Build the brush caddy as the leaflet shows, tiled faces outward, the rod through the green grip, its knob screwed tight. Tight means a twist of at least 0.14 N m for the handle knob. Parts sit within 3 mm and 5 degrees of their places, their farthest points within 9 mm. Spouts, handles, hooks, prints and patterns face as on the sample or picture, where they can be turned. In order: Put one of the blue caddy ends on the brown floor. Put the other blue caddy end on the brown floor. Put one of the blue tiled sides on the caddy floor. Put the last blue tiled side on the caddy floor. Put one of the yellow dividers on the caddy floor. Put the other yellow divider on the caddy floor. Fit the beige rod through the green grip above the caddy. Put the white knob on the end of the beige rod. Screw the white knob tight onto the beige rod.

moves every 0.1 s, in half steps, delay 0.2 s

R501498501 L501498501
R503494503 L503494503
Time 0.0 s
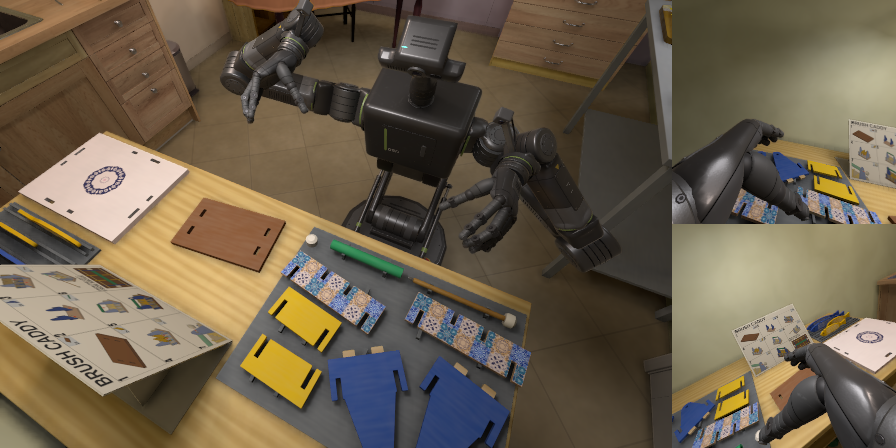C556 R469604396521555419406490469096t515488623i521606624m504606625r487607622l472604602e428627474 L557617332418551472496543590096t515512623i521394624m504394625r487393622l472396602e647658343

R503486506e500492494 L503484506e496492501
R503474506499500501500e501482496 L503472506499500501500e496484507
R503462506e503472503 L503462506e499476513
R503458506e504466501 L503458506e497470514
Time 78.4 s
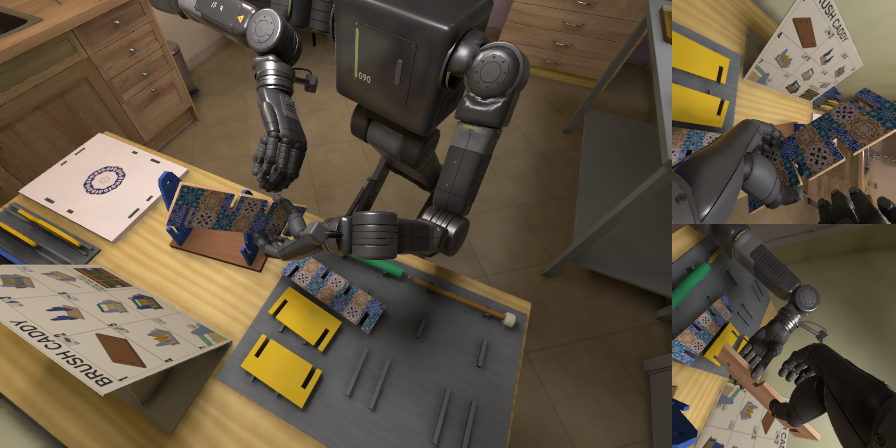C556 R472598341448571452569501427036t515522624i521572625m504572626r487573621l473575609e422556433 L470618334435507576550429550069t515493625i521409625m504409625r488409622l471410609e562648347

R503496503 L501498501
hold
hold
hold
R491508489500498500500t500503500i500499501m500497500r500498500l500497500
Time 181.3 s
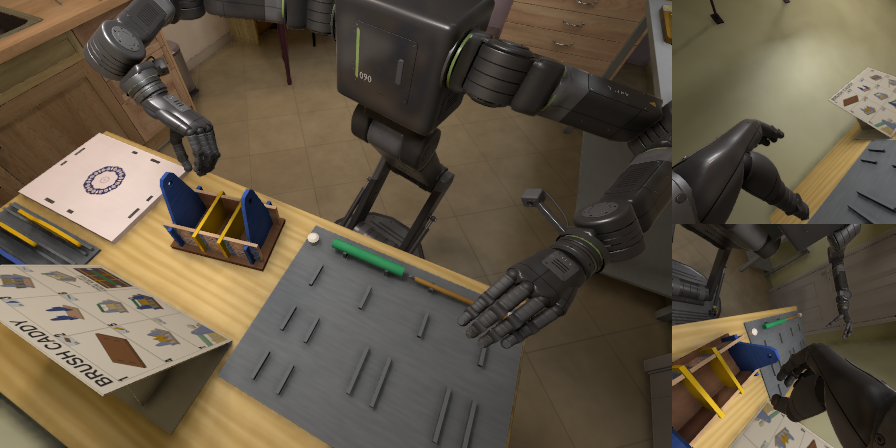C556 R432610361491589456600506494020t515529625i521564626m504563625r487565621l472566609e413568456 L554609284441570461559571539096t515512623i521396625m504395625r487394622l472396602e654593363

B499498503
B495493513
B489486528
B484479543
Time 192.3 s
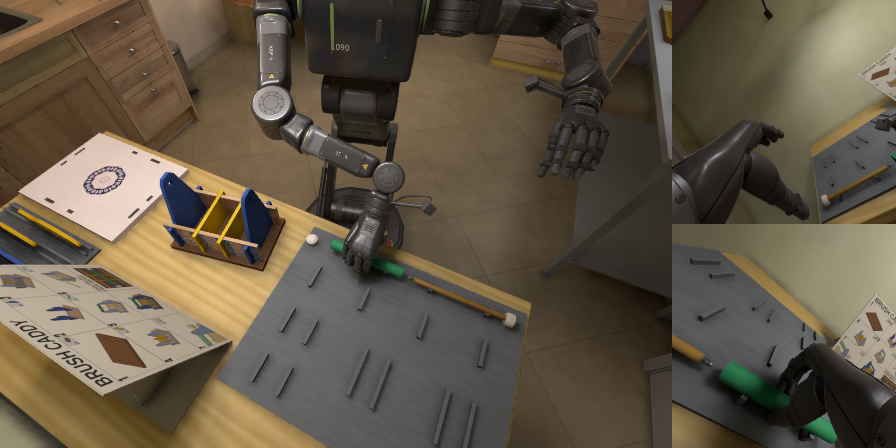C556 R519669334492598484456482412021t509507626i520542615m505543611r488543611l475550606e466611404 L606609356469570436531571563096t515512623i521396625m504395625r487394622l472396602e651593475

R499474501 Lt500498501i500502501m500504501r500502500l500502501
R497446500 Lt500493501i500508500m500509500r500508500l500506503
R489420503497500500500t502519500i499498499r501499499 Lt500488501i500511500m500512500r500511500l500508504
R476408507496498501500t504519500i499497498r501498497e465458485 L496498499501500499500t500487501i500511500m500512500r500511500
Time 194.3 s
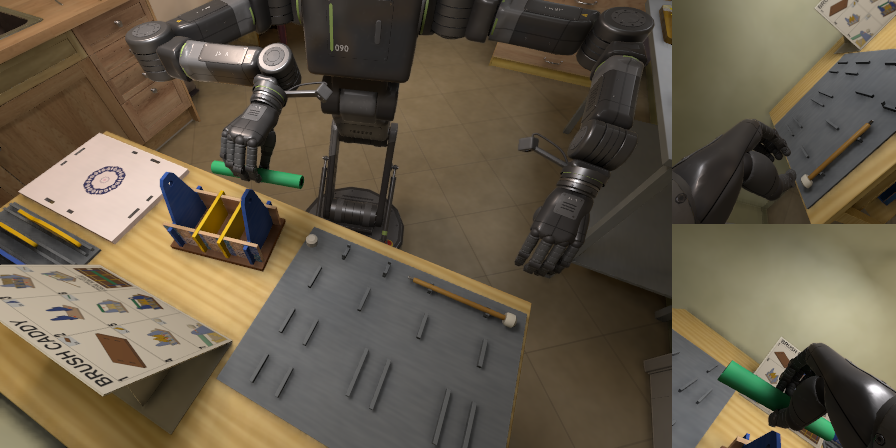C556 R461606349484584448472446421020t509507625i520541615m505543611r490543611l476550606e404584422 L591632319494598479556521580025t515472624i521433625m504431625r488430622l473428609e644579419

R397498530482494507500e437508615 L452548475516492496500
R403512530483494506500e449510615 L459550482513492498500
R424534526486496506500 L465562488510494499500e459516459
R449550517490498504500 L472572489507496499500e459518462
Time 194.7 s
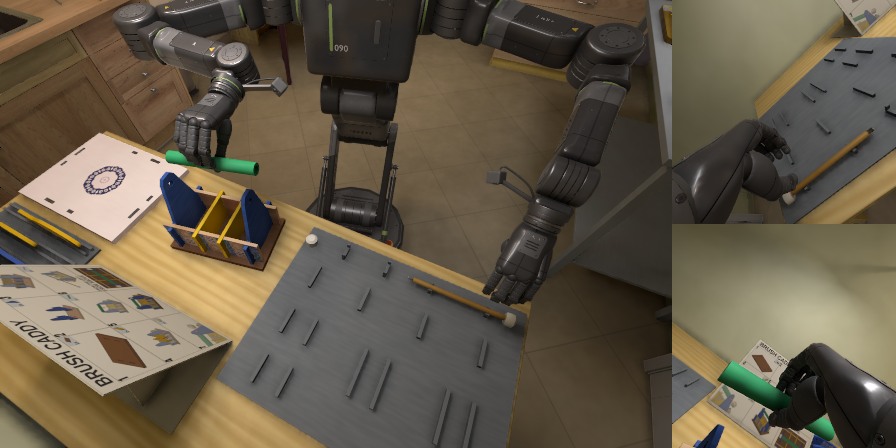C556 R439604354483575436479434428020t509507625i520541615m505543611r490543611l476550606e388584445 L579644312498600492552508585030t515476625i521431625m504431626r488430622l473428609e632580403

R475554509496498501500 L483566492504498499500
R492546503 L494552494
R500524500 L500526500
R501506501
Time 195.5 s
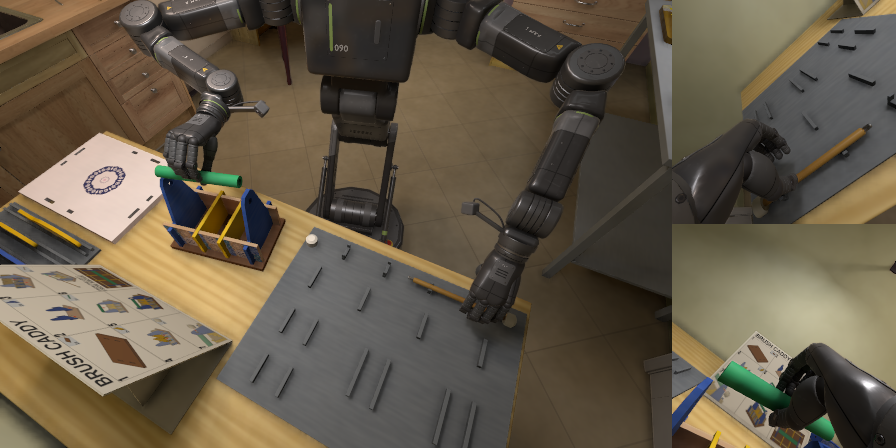C556 R429617357482571432482430431020t509507625i520541615m505543611r490543611l476550606e384589459 L574661310499600497550503586030t515476625i521431625m504431626r488430622l473428609e624586395

Lt500516500i500508501m500509502r499510500l499511500
Lt500524500i500517495m501517493r500517494l500514499
Li500518495m501517493r501517494l501514498
Li499517493m501516491r502516492l503510498
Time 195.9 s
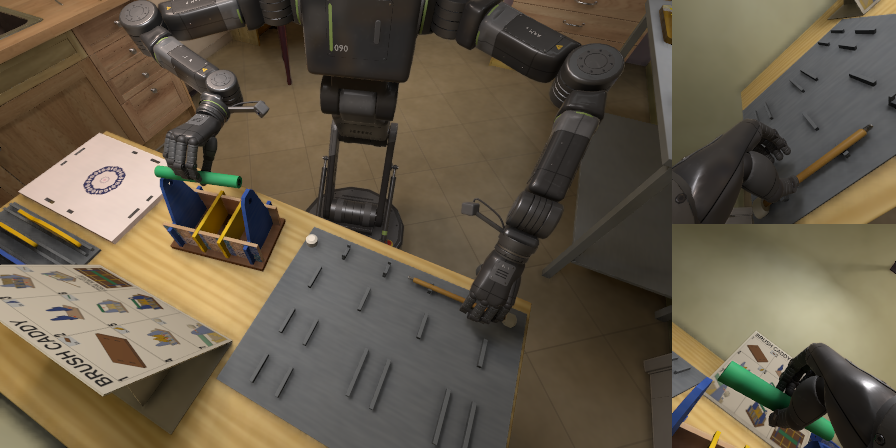C556 R429617356482571432482430431020t509507625i520541615m505543611r490543611l476550606e384589459 L574661310499600497550503586034t515484625i521435626m504435627r487435622l472434609e624586395

Li499513494m500511494r502511495
Lm500507495r501507497
Lm500503497
hold
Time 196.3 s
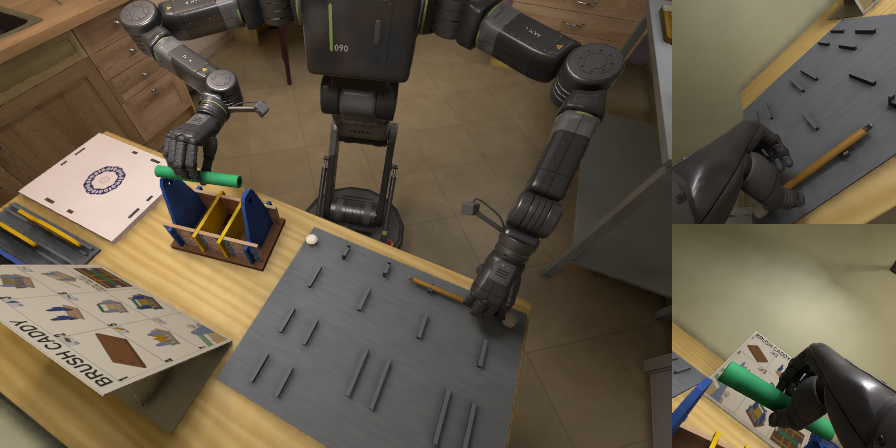C556 R429616357482571432482430431020t509507625i520541615m505543611r490543611l476550606e384589459 L574661310499600497550503586028t515499625i520457617m505455616r489455613l475447607e624586395

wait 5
L503496503
hold
hold
hold
L494512497t500502500
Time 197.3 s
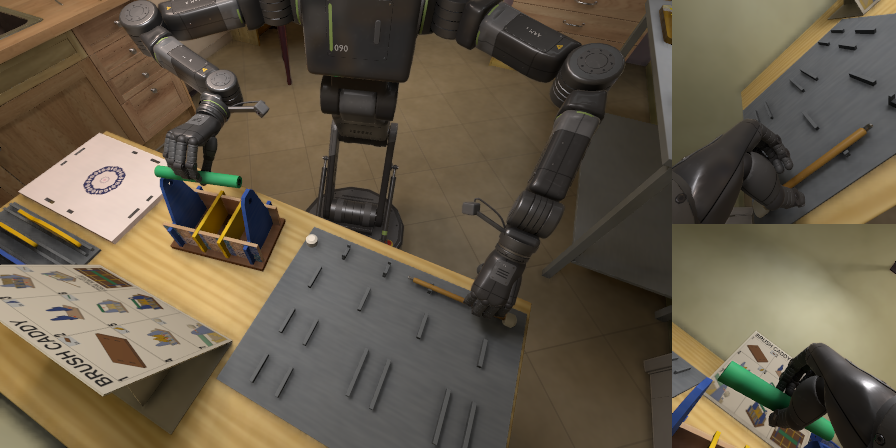C556 R429617356482571432482430431020t509507625i520541615m505543611r490543611l476550606e384589459 L574661310499600497550503586027t515500625i520459616m505457614r489456613l475447607e624586395

L490528493
L491538494500498500500
L496538499t500501500
L501530504
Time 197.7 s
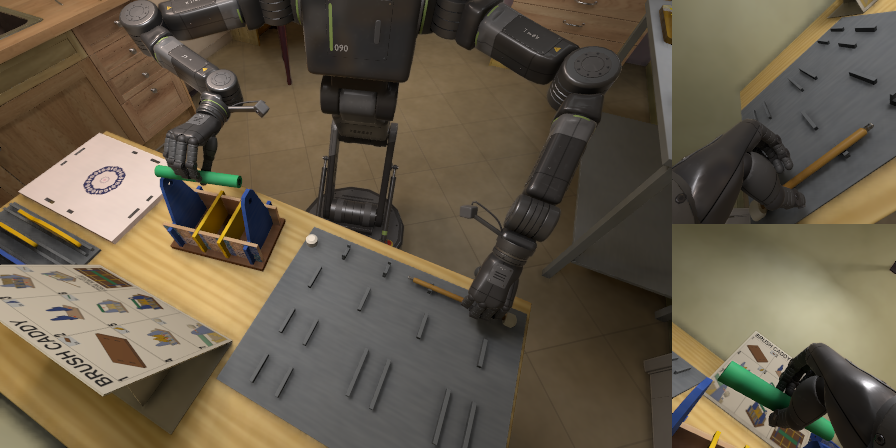C556 R429616357482571432482430431020t509507625i520541615m505543611r490543611l476550606e384589459 L573663309499600497550503586028t515501625i520459616m505457614r489456613l475447607e622587394

L503520508
L504508507
hold
hold
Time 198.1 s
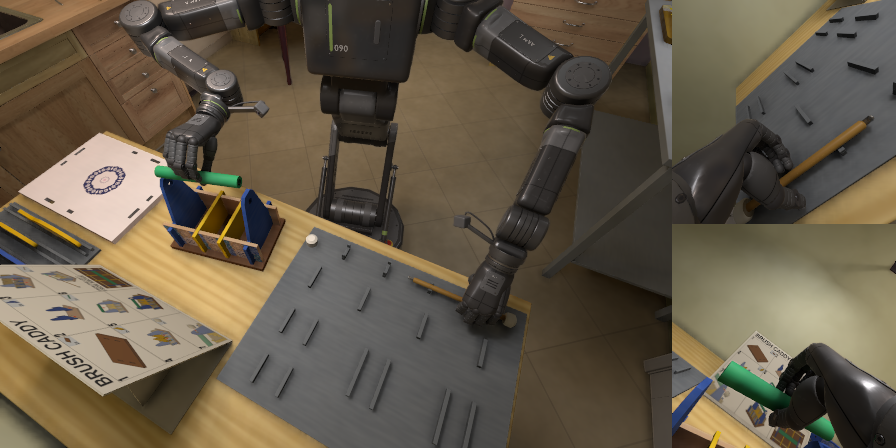C556 R429617356482571432482430431020t509507625i520541615m505543611r490543611l476550606e384589459 L573670309499600497550503587029t515502625i520459616m505457614r489456613l475447607e620591393

hold
Lt500480501
Lt498477501
Lt497482501
Lt499487500
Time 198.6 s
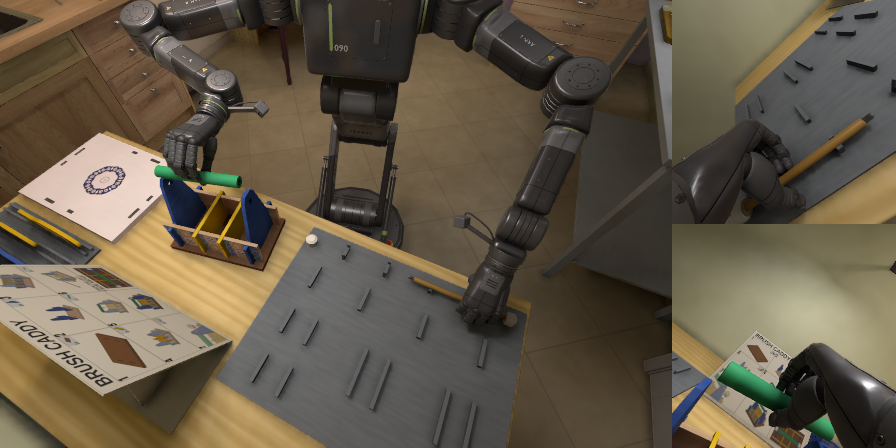C556 R429617356482571432482430431020t509507625i520541615m505543611r490543611l476550606e384589459 L573671309499600497550503587025t515498625i520459616m505457614r489456613l475447607e621591393

Lt499488500
Lt499486499i500501499
Lt498485499i500502498
Lt498481497i499503497
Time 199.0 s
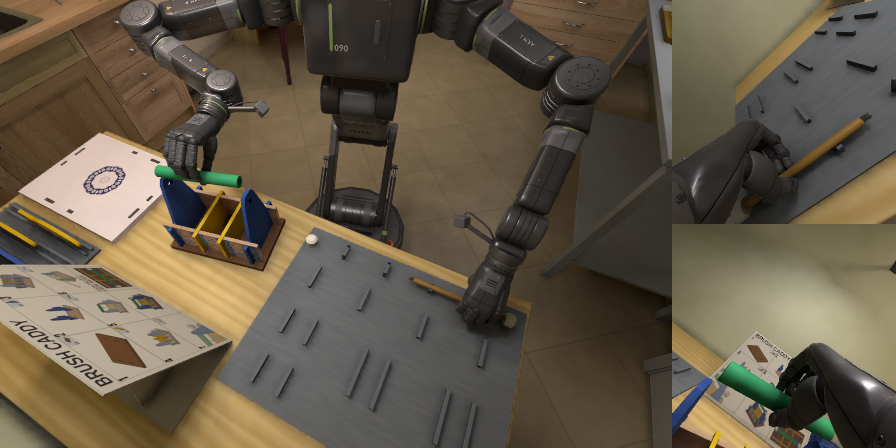C556 R429616357482571432482430431020t509507625i520541615m505543611r490543611l476550606e384589459 L573671310499600497549503587008t513480626i520458617m505457614r489456613l475447607e621591393

Lt499477495i499505496
Lt499476495i499507496m500501500
hold
hold
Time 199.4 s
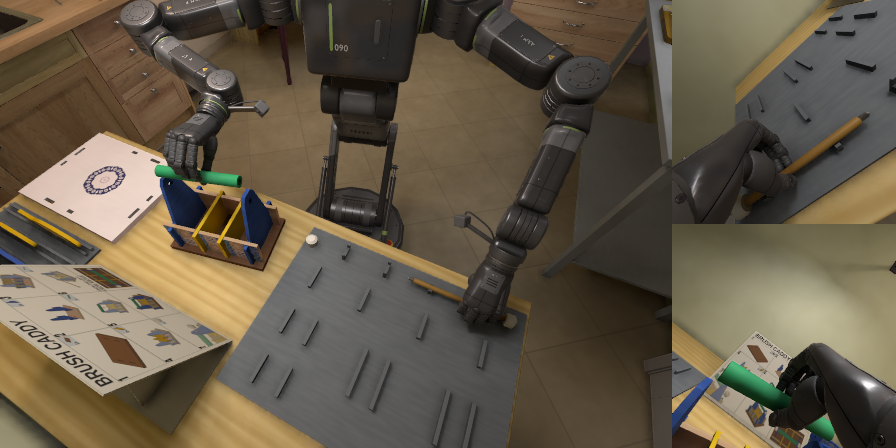C556 R429616357482571432482430431020t509507625i520541615m505543611r490543611l476550606e384589459 L574671310499600497549503587006t512476627i519455617m505456614r489456613l475447607e621591393

L500472500
L497442503e511470503
L482418510497498500500t505479495m500504497e517454508
L462416521496496501500t507477495m501506496r500503498e516452510
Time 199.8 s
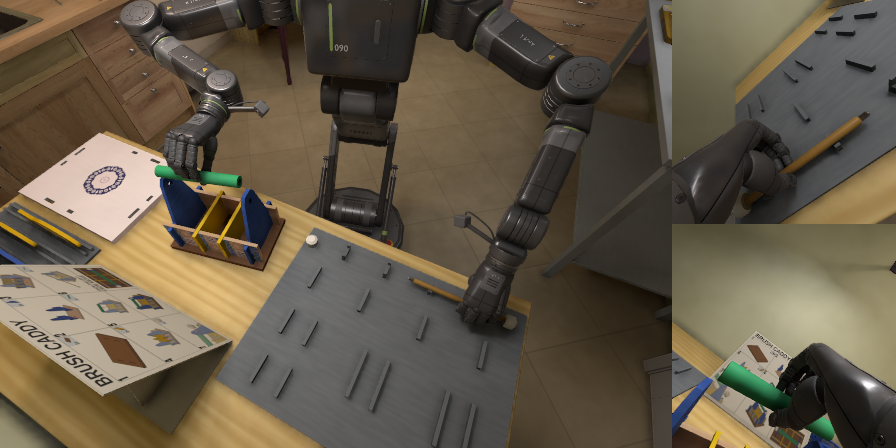C556 R429617357482571432482430431020t509507625i520541615m505543611r490543611l476550606e384589459 L574669310499600497549503587005t512475627i521455618m505455615r489456613l475447607e621590394

L437430533493494501500t507477494m500507495r500504497
L415450540492494503500r501504497
L406464545490492504500t503476494i499506497m501507495
L404464543489492506500t501476494r500501500
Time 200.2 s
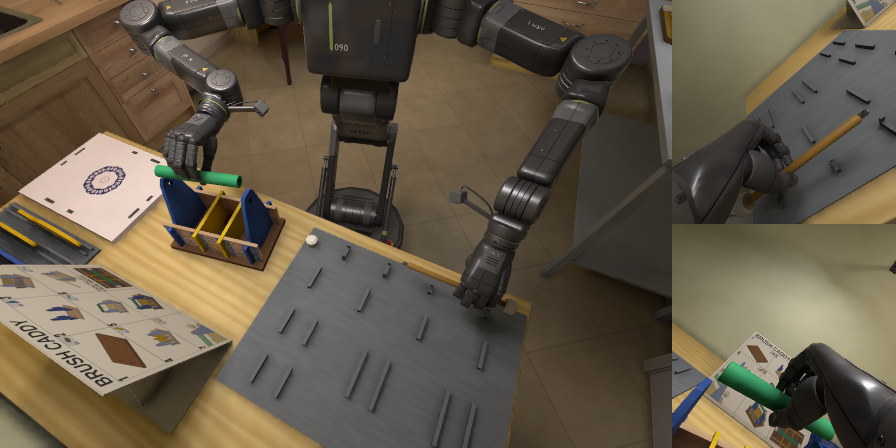C556 R429616357482571432482429432020t509507625i520541615m505543611r490543611l476550606e384589459 L566653313498600494547507588005t514475627i521454618m505456615r489457612l475447607e624581395

L404464543489492506500
L404464543490492504500
L404464546490492504500e456502471
L404464546490492504500e452500469
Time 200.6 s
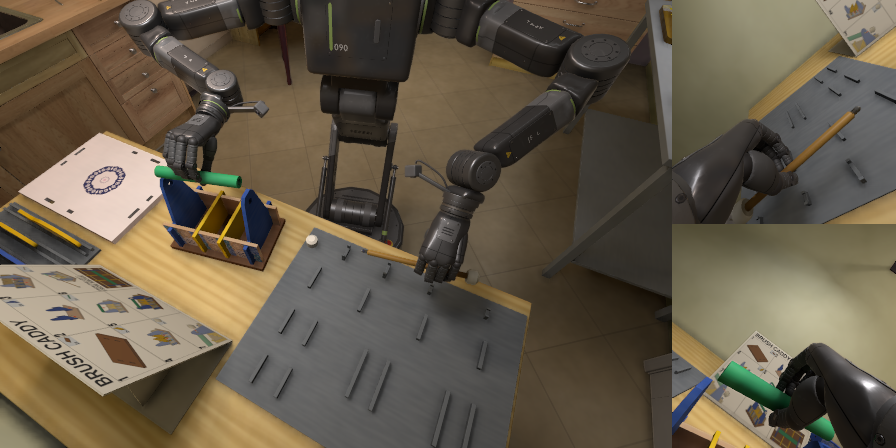C556 R429617356482571432481430431020t509507625i520541615m505543611r490543611l476550606e384589459 L545646322495599486542515589005t515474627i521454619m505456615r489458611l475447607e621581393

L404464546487492504500e439496465
L404468546490492504500
L401466546490494504500
L404468543492494503500
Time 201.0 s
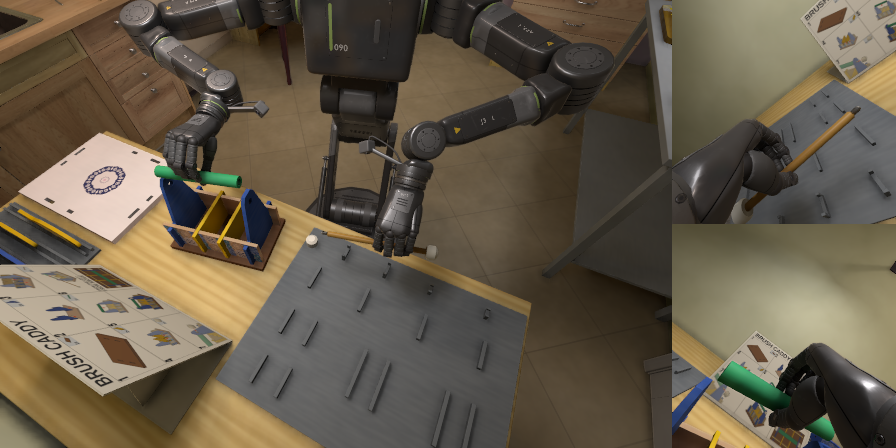C556 R429617357482571432482430431020t509507625i520541615m505543611r490543611l476550606e384589459 L524638331494597478536523590005t515474627i521454619m505456615r489458611l474447607e611581386

L411476539493496501500e416502474
L417484533496498501500e419500479
L435492523497498503500e432500486
L453496516e449502492
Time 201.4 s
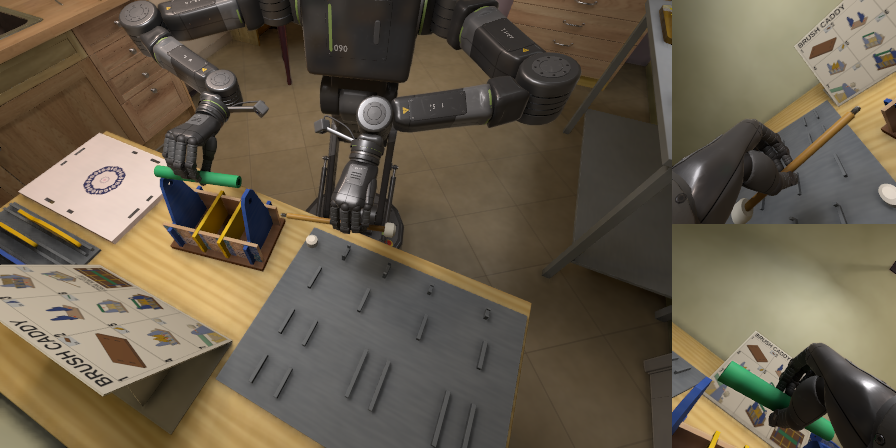C556 R429617357482571432481430431020t509507625i520541615m505543611r490543611l476550606e384589459 L503632339493596471532530590005t515474627i521454619m505456615r489458611l474447607e593582379

L477496509e473500496
hold
hold
hold
